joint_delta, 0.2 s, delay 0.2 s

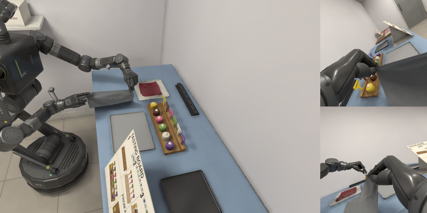R joints 50 41 -95 123 -65 -72 155, 434 -28 978, 68 71 -16, 62 -45 65, 0, tips 16 45 124, 25 49 125, 6 48 126, -10 43 56, -22 42 51. L joints 57 14 -22 64 72 -59 -44, 675 70 981, 30 -42 -85, -50 69 -52, 0, tips 17 -49 123, 27 -53 126, 5 -39 121, -10 -43 56, -22 -42 51. Torso joints 288. Base. Camera 923 -958 1770, -4 75 -66, 99 12 7

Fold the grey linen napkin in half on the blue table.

R506518509513524508493501t505533481i493483491m499483489r500500500l500500500 L511487494486492507504501t503469482i491523490m498509494r500500500l500500500 B500500500
